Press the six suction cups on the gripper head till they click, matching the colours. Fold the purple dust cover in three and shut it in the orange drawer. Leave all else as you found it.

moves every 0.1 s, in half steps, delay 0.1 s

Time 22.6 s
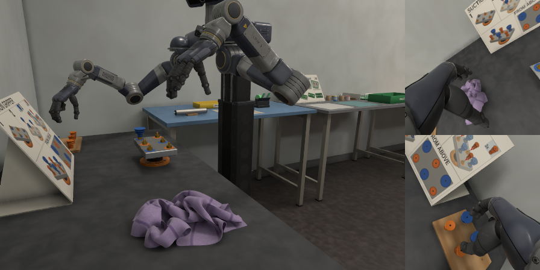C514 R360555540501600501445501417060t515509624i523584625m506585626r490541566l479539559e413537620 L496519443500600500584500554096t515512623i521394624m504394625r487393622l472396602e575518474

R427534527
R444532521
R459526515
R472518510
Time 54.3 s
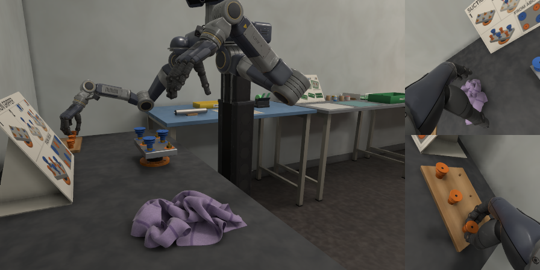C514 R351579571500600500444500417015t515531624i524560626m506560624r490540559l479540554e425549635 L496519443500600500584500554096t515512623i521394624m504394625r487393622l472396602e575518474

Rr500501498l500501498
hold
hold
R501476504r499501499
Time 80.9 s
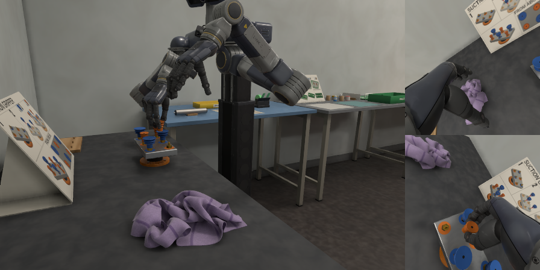C514 R469551488499600500452500412013t515530624i524558626m506558625r490543556l478542550e437533569 L497519443500600500584500554096t515512623i521394624m504394625r487393622l472396602e575518474

R534498488
R518498496
R506498500
hold
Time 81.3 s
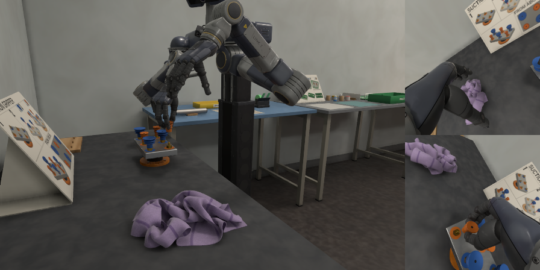C514 R476550485500600500453500412013t515530624i524558626m506558625r490543556l478542550e442531564 L496519443500600500584500554096t515512623i521394624m504394625r487393622l472396602e574518474

hold
R499516503497500499500e494506506
R499532503495500498500
R499538503494500496500
R499536503
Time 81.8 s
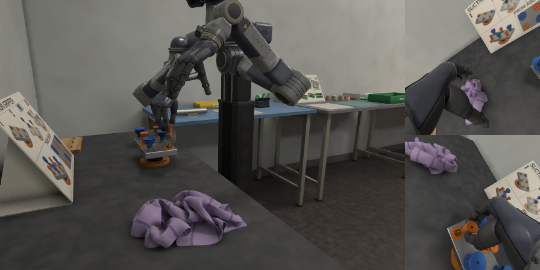C514 R475554484501600498453499412013t515530624i524558626m506558625r490543556l478542550e441533566 L497519443500600500584500554096t515512623i521394624m504394625r487393622l472396602e575518474

R499530503
R501520502499500498500
R501512504
R501510504
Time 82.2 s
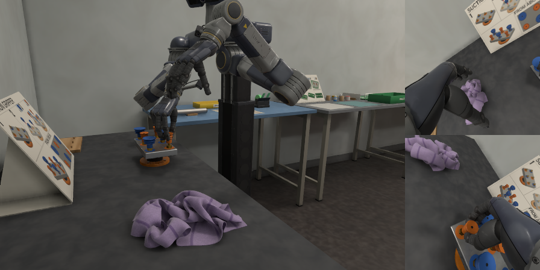C514 R475561484503600497453498412015t515529624i524559626m506559625r490543556l478542550e441537569 L496519443500600500584500554096t515512623i521394624m504394625r487393622l472396602e574518474

hold
hold
Rt501516496m500496498
hold
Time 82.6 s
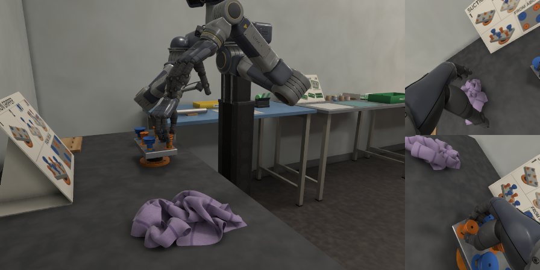C514 R475562484503600497453499412016t515528624i524560626m506559625r490543556l478542550e441538569 L496519443500600500584500554096t515512623i521394624m504394625r487393622l472396602e574518474

Rt502519494i497487495m500494497
R499504504t503524492i497485494m500492496
R499508504i497484494
R499510503
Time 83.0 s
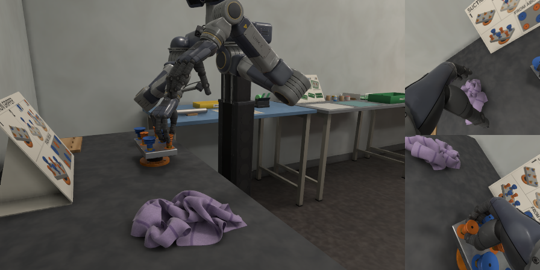C514 R475562484503600497453499412016t514529624i524560626m506559625r490543556l478542550e441538570 L496519443500600500584500554096t515512623i521394624m504394625r487393622l472396602e574518474

R501516502t504527490i496483493m500490496
R501518502t505530488i495481492m500489495
R501520504t506533486i495480491m500488494
hold
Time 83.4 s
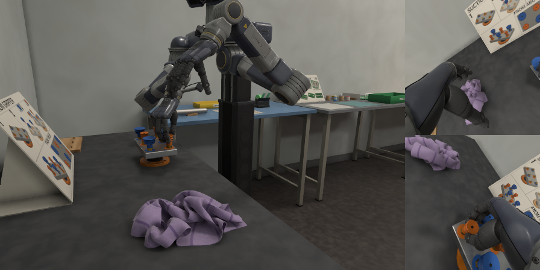C514 R475563484503600496453498412015t513529624i525559626m506559624r490543556l478542550e442539570 L497519443500600500584500554096t515512623i521394624m504394625r487393622l472396602e574518474

R499518504m499488495
hold
R501518504503500501500
hold
